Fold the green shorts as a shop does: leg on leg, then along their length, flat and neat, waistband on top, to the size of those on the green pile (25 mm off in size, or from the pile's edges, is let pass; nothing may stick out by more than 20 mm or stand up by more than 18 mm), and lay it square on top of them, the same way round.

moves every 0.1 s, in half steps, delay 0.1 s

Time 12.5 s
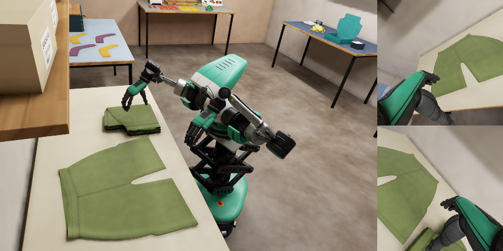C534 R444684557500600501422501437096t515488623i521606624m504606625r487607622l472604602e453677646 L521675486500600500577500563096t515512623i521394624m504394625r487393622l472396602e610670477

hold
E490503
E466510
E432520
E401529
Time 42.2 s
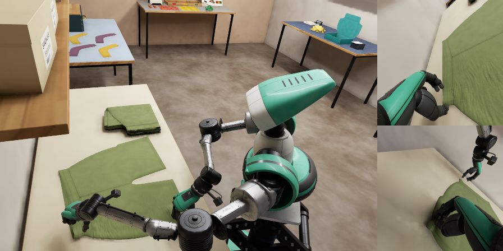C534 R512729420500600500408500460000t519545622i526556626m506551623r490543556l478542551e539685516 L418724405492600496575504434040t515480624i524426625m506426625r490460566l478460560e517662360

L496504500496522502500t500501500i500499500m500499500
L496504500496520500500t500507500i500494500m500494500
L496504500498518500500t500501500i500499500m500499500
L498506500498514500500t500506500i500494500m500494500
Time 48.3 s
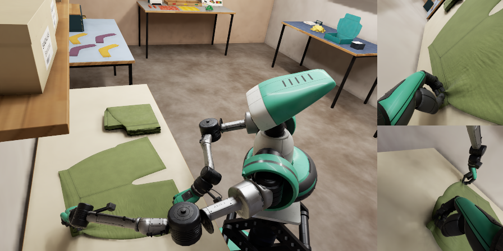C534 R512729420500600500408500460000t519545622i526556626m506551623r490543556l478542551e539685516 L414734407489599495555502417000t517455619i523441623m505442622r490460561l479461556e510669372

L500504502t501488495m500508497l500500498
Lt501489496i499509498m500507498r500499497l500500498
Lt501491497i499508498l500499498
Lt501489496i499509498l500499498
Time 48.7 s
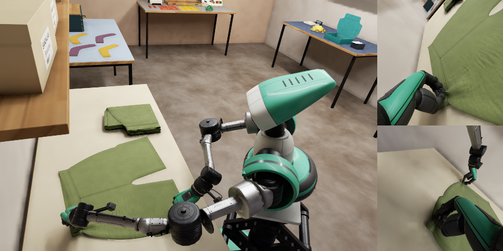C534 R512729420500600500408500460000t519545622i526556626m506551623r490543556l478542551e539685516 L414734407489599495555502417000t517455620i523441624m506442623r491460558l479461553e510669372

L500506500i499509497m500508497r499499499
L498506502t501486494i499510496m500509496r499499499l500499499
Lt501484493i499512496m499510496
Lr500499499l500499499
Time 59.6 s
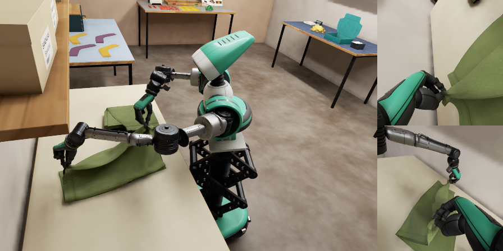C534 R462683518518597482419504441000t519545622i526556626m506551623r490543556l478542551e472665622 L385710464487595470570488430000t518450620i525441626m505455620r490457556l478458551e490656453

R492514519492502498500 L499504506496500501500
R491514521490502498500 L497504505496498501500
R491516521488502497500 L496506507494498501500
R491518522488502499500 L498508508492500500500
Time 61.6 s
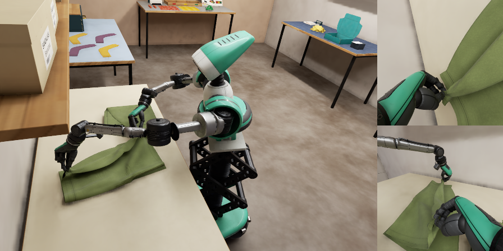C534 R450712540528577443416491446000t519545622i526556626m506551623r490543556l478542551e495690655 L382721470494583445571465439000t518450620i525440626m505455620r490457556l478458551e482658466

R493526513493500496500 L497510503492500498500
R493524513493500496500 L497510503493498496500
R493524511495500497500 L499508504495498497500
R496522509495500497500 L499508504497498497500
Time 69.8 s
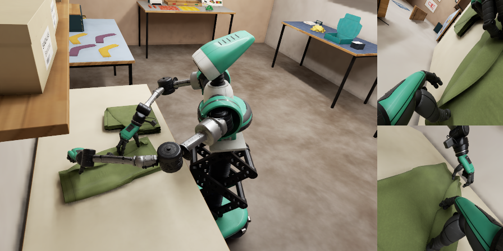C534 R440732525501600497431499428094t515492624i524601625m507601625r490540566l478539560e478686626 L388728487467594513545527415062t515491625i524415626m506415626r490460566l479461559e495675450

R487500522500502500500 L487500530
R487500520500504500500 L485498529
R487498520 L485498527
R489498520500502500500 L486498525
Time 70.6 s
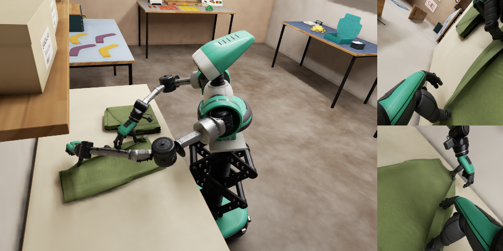C534 R435731534501600497428499431094t515492624i524601625m507602625r490540566l478539560e479685633 L382728498467594513545527415062t515492625i524415626m506415626r490460566l479461559e489676458

R492498517 L487496520
R492498517500502500500 L488498518501500502500
R492498515500504500500 L488496518
R493498513 L490498516500500502500e491494512
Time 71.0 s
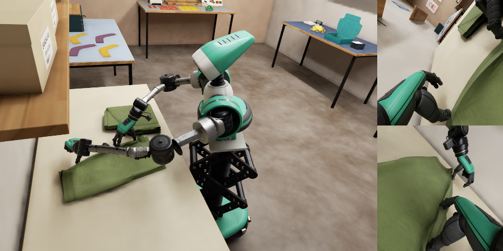C534 R433731538501600497426499433094t515492624i524602625m507601625r490540566l478539560e480684635 L379727502466593514544529415062t515492625i524415626m506415626r490460566l479461559e486676462

R493498511500502500500 L491496514499500504500e492496508
R493498511500502500500 L491496512501500504500e492500508
R494498509500504500500 L491498510
R496498507 L494498509
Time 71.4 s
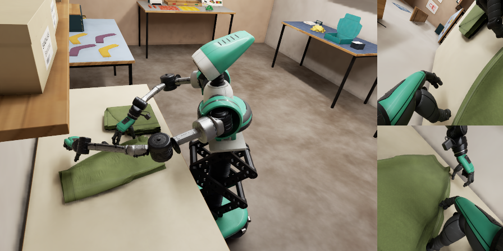C534 R431731540501600497425499434094t515492624i524601625m507601625r490540566l478539560e480684637 L377726505464592514544530415062t515492625i524415626m506415626r490460566l479461559e484676465

R499498504 L497498505
R500498502
hold
L500500500
hold
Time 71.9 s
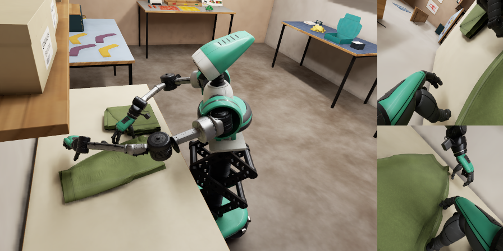C534 R431731541501600497424499435094t515492624i524601625m507601625r490540566l478539560e481684637 L376726506464592514543530415062t515492625i524415626m506415626r490460566l479461559e483676466

Rt500501500i500498500m500499500 Lt500501500i500499500m500499500
R502496500i500499500 L503494497500498498500
R502494500502500500500i500499500 L504488493501494496500i500499500
R502492500502502500500 L505484489501490494500m500499500
R502492499t500501500i500499500m500499500 L507484487501488494500t500501500i500499500m500498500
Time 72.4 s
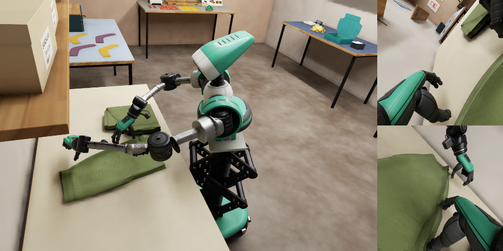C534 R431730541501600497424499435092t515493624i524600625m507601625r490540566l478539560e481684637 L377725505465593513547530417064t515492625i524414626m506414625r490460566l479461559e484675465

R502492500 L507482487501486494500
R501490502502502500500i500499500 L505482487504486493500t500502500i500498500m500498500
R501490502t500501500m500499500 L506482485504484491500
R502490500502502500500i500499500 L508482483504482491500t500502500i500498500m500498500
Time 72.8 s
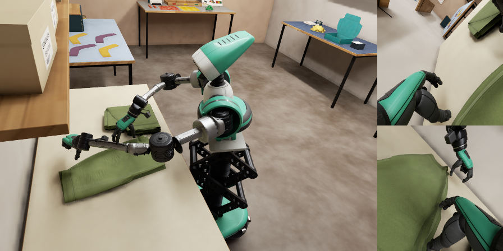C534 R431728541501600498423499436090t515494624i524599625m507600625r490540566l478539560e480683637 L378721502469594512557528423066t515494625i524413626m506412625r490460566l479461559e486672460

R502492500502502500500t500505501i500497501m500497501r500500499 L510482482502482492500t500502500m500499500
R504490501502502500500t500502500i500498500m500497500r501500500 L508482481502480492500t500502500i500498500m500498500
R505492503502502500500t500505501i500497501m500497500r500500499 L509486479502478490500t500502500
R503492503t500499500i500499500r500500501 L511490478504476491500t500503500i500497500m500498500e513470480
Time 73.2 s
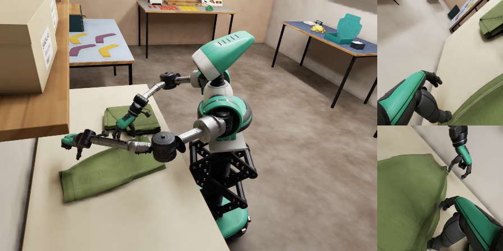C534 R432727541501600499422500437084t515498625i524597626m506598626r490540566l478539560e480682637 L380718499473596510567526431070t515495625i524411626m506411625r490460566l479461559e488668456

R503494503500504500500t500504500i500498500m500498500r499500500 L511492478504474491500i500498500
R505496503t500511501i500495500m500494500r500501498l501501498 L512494476502472492500t500503500i500497500m500497500
R507500504500504500500t500501499i500499499m500498500r500500501l501500500 L514500475502472492500m500498500
R507500504502504500500t500506500i500496500m500494500r500500499l500500499 L513498470504468491500t500503500i500497500m500497500
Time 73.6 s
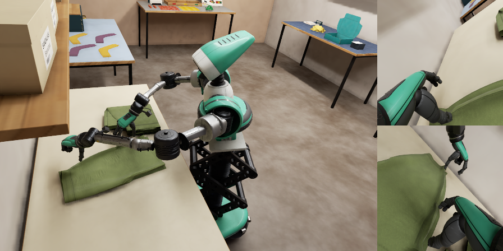C534 R432725542500600500421500439077t515502625i524594626m506594625r490540565l479539559e480681638 L382717494478597507581523446075t515498625i524408626m506409625r490460566l479461559e491661452

R510500502502504500500t500495499i500501500m500501500r500500501l500499501 L516500469504466491500
R512498503500504500500t500502500i500497500m500496500 L516500467504464491500t500503500i500497500m500497500
R514500503500506500500t500498499i500500499m500501500r500500501l500500501 L516500465504464491500
R516500504500506500500i500499500m500499500 L516500465502462490500t500502500i500497500m500497500e512470493
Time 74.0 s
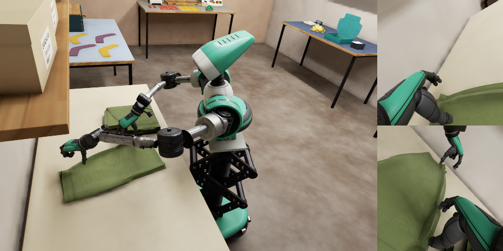C534 R435725543500600500419500442072t515504625i524591626m506590625r490540566l479539559e480682638 L386718485483598505594517472082t515502625i524404626m506405626r490460566l479461559e494656448

R516502502500506500500t500501500i500499500m500498500 L518502467502462490500
R516500502500506500500t500502500i500497500 L516502469504462491500t500503500i500498500m500497500
R514500501500504500500t500505500i500496500 L513504470504462491500
R512500501500504500500t500501500i500498500m500498500 L512504474504464493500t500503500i500498500m500497500
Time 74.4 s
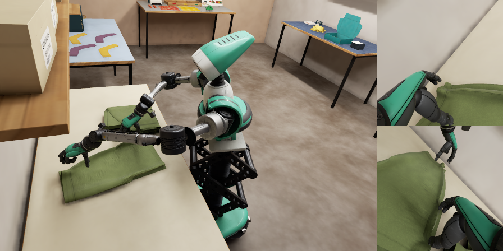C534 R438726543500600500416500445070t515504625i523589625m506589625r490540566l478539560e481682639 L389718479488599503599512496087t515504625i524402626m506402626r490460566l479461559e496651447

R510502502t500505500i500497500m500497500 L510504482504466493500
R508502502500502500500t500508500i500495500m500494499r500500497l501500497 L509504486502468492500t500502500i500498500m500498500
R506500501500502500500t500502500i500499500m500499500r500500499l501500500 L506504491501470494500
R504500501500502500500t500498500m500501500r500500501 L503506495501472494500i500499500m500498500e489492514
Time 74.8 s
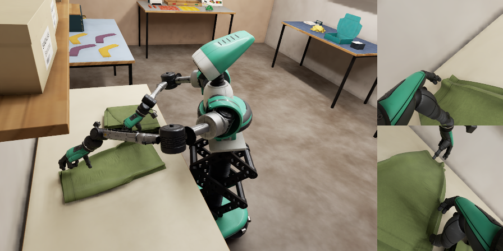C534 R440726544500600500415500447058t515511624i523584625m506584625r490540565l479539558e481683640 L392719474494600503597505525094t515508624i524399626m506399626r490460566l479461559e496650447

R504502499r500500502 L502508499501476494500
R504506501 L502510499501476496500t500501500i500499500
R502506500500502500500 L502514499499476496500
R502506500 L500514498499478496500m500499500
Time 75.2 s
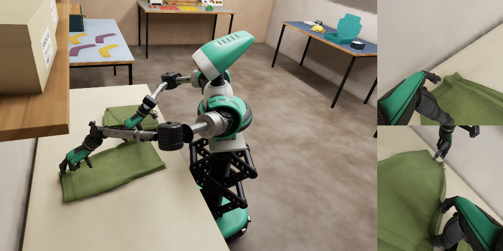C534 R441727544500600500415500448063t515508625i523586625m506586625r490540566l479539560e481683640 L393722473496600503590502543096t514509624i524398625m506398626r490460566l479461559e494650450

R502506500 L500514498499480498500
R502506500 L502516499499482498500t501501500i500499500
R502506500 L502516500499484498500
R502508500 L501514502499486498500
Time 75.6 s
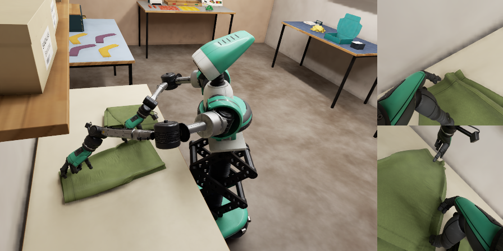C534 R441728544500600500414500449063t515508625i523586625m506586625r490540566l479539560e482684640 L393725473498600502583500556096t515509624i524398625m506397626r490460566l479461559e491651453

R500508500 L500512500499486498500
R500506500 L500512500499488498500m500499500
R502504500 L502512500498488500500
R502504500e502510499 L500510500498490500500e491498514
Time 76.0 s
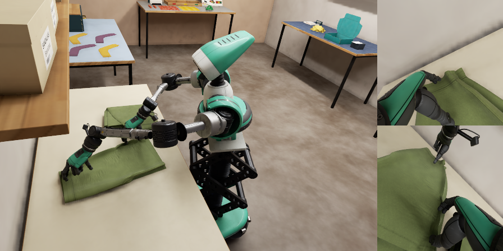C534 R441730544500600500414500449063t515508625i523586625m506586625r490540566l479539560e482685640 L393728473500600501577500564096t515509624i524398626m506397626r490460566l479461559e488652456

L500506500
hold
hold
hold
R500502500 L500502502
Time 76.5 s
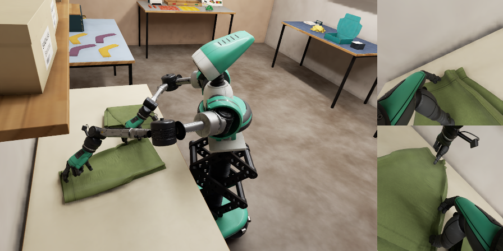C534 R441730544500600500414500449063t515508625i523586625m506586625r490540566l479539560e482686640 L393729473500600500575500566096t516510624i524398626m506396626r490460566l479461559e487652458

R500506498 L499506504
R500508498 L499510504
R502508499 L497510503
R502510499 L497508505
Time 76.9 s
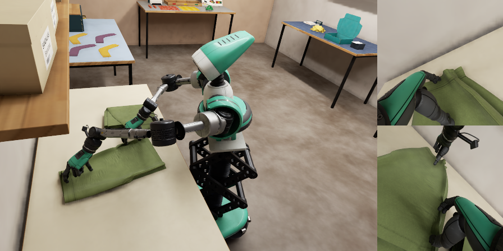C534 R441731544500600500414500449063t515508625i523586625m506586625r490540566l479539560e482686639 L393730473500600500575500566096t516510624i524398626m506396626r490460566l479461559e486653458

R502508499m500500501 L499508506
hold
R500500500
hold
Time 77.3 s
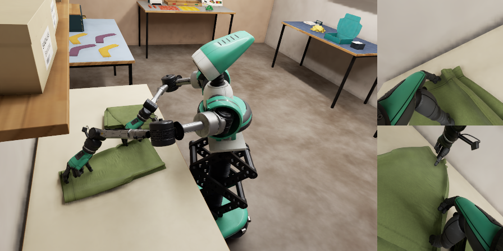C534 R441733543500600500414500449063t515508624i523586625m506586626r490540566l479539560e483687639 L392732474500600500575500566096t516510624i524398626m506396626r490460566l479461559e486654459

hold
R502500500t500499500i500501500m500501499 L497500503
Rt500498500i500502500m500502499 L496500507
R503500503 L496500509
Rt500497500i500502500m500502500 L495498511
Rt500498500 L495498513502500500500
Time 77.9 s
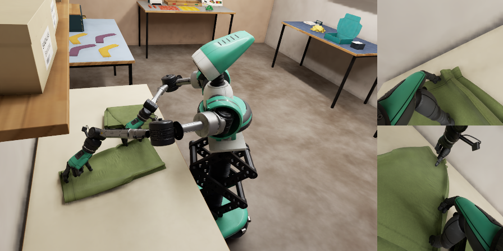C534 R442733544500600500414500449066t515507625i524587625m506587625r490540566l479539560e483687639 L392732475500600500575500566096t516510624i524398626m506396626r490460566l479461559e485654460

R502500500t500497500i500502500m500502500 L493498513
R504500501t500498500i500502500 L492500515
R503500503t500497500i500503500m500503500 L492500517502500500500
Rt500498500 L492500517
